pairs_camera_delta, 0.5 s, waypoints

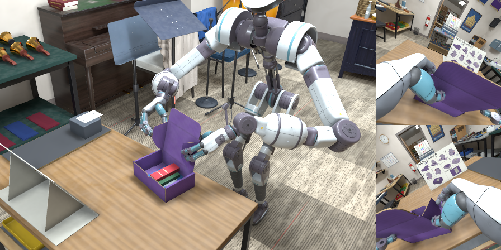R -134 22 1630, 31 87 -38, -94 21 -29, 41, tips 21 27 154, 30 88 155, 6 88 154. L 4 98 1514, -78 28 56, 37 -52 77, 40, tips 21 -28 153, 30 -88 155, 6 -89 154. Base. Camera 1841, 2 -85 -52

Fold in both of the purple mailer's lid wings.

R: position x=+10 y=-2 z=+1 rotation rx=-0.2 ry=-1.1 rz=+1.8 grip=-2 thumb thumb_x=+2 thumb_y=+3 thumb_z=-1 index index_x=+0 index_y=-1 index_z=+0 middle middle_x=+0 middle_y=+0 middle_z=+0 | L: position x=+9 y=+5 z=-9 rotation rx=-2.2 ry=+1.8 rz=+1.1 grip=-1 thumb thumb_x=+0 thumb_y=+0 thumb_z=+0 index index_x=+0 index_y=+1 index_z=+0 middle middle_x=+0 middle_y=+1 middle_z=+0 | base forward=+0 left=+0 turn_left=+0.0
